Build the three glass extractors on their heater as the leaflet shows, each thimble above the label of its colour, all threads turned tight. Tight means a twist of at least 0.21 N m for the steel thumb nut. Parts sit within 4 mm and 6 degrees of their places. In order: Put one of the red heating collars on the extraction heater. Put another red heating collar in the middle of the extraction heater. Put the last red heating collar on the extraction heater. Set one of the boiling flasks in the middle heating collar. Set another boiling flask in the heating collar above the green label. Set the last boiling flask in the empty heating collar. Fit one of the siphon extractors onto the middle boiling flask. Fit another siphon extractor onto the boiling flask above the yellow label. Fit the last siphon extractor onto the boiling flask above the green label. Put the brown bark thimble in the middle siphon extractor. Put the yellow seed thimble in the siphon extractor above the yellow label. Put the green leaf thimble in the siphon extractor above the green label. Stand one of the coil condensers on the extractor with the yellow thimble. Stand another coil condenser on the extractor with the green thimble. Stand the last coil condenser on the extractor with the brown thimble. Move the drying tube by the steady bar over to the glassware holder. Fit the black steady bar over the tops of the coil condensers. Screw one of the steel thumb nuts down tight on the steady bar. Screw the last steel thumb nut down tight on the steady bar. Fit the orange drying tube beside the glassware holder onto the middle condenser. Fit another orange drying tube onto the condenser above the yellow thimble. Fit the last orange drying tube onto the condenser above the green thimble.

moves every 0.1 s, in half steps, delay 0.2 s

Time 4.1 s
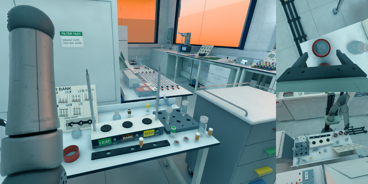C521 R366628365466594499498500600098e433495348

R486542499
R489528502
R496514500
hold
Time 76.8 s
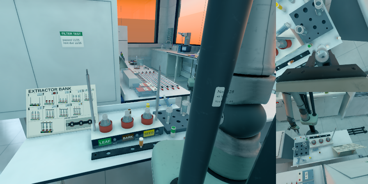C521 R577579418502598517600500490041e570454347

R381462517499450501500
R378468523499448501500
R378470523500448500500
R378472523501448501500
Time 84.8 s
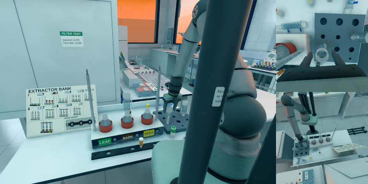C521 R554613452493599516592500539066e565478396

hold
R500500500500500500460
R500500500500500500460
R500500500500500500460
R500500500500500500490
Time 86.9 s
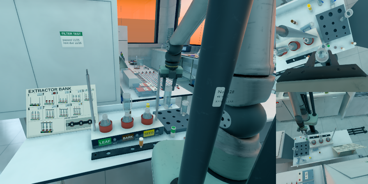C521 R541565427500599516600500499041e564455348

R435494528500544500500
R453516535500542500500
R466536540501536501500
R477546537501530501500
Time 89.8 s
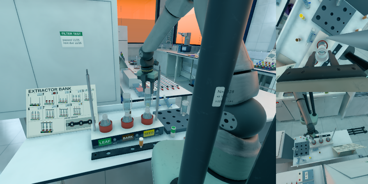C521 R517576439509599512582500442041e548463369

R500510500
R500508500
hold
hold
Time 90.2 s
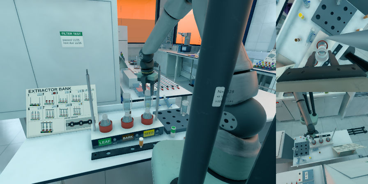C521 R517578439509599512582500442041e547464370

R500500500
hold
hold
hold
R500500500500500500525
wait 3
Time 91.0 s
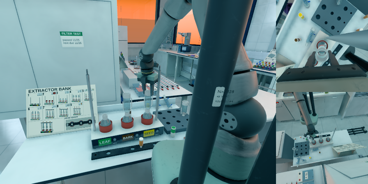C521 R517578439509599512582500442065e547464370

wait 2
R500474494499498501500
R501446484497494503500
R514432472494488506500
R528434460487482507500
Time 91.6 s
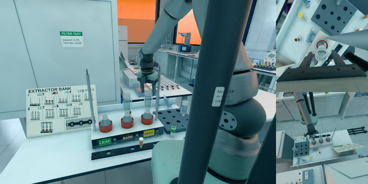C521 R517574438508599512582500443066e550462367

R550450451483472508500
R565472446479464510500
R581494459482462507500
R589510482487460504500
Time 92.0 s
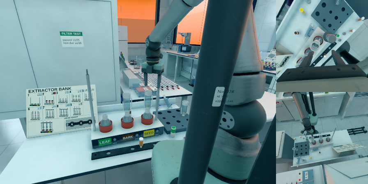C521 R523562430502600505589500455066e558458358

R598528507497460500500
R602542534506462497500
R599550554513466499500
R593556568518470499500
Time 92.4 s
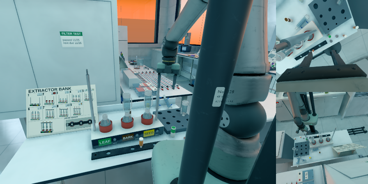C521 R543564426499600496599501484066e564456355

R586558575523472500500
R582556579524474501500
R579556582524472501500
R576556585523468503500
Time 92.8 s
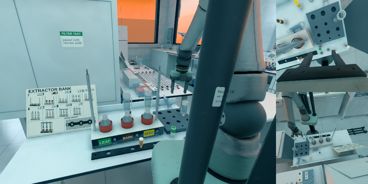C521 R565578442498599510599501511066e569461369

R573554588521466504500
R569548586520464506500
R554540576516464507500
R541532564513468507500
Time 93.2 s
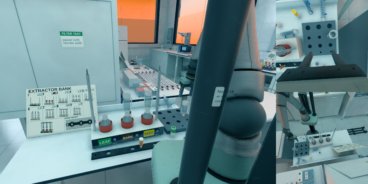C521 R580588458492597523595500532066e579467381

R525520545510478504500
R514510528506486503500
R504504513
R501502504
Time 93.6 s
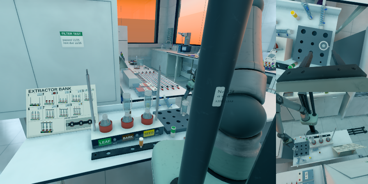C521 R590596471482594528585500553066e596477390

hold
hold
hold
R493528510
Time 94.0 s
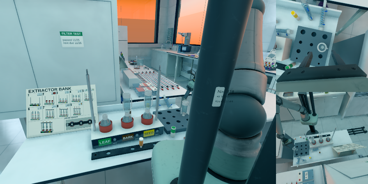C521 R591596473481594529583500555066e598479391

R487554518
R487564521
R489556517
R490542513
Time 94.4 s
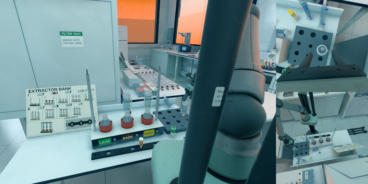C521 R589604476481594528584501555066e598483395

R494528508
R497514503
hold
hold
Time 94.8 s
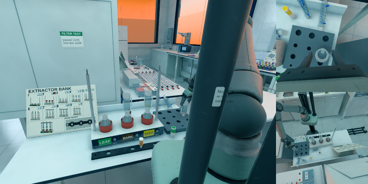C521 R587612478481594529584500555066e599489401

hold
R500500500500500500460
R500500500500500500460
R500500500500500500460
R500500500500500500490
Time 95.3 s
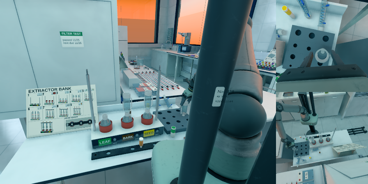C521 R587613478481594529584500555045e599490401

R500490500500500500490
R500470500500500500490
R500452497
R499440493
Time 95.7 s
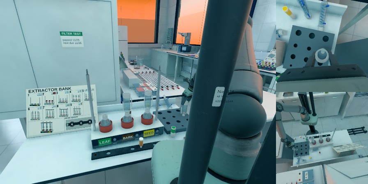C521 R587611478481594529584500555041e599489401

R494434477500498500500
R486430452
R476434425500498500500
R466442407499496499500
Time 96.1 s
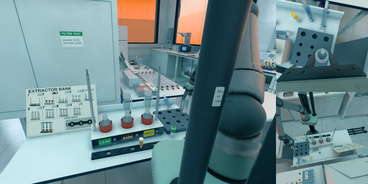C521 R586598475481594529583500556041e596481394

R451450405499494499500
R434458411499494501500
R417466419499494501500
R407470426500494500500
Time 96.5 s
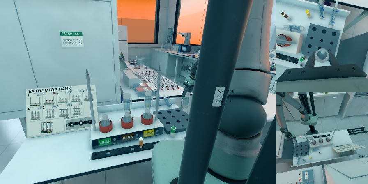C521 R575584453480594528581500558041e588464373

R400474431500494500500
R398478438499494501500
R395480443499492501500
R393480446499492501500
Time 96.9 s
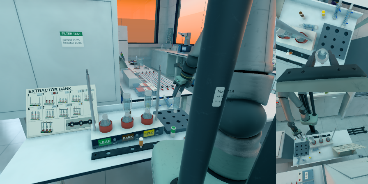C521 R557579439479594528579499561041e579459362

R393480446500494500500
R393480446500494500500
R391480448500494500500
R393482449499494501500
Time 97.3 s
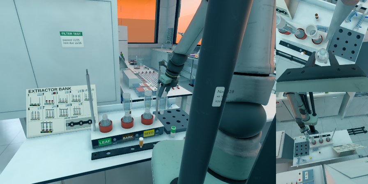C521 R530574425478594526575500566041e568455351

R390482452499494501500
R388482456500494500500
R385482465
R384484472
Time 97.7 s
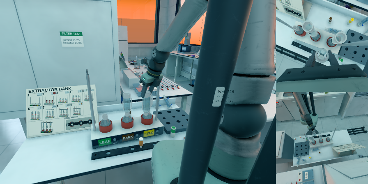C521 R509570416477594525573500569041e565455348

R381484483500502503500
R381484497500506503500
R384486511499508501500
R390492528500510500500
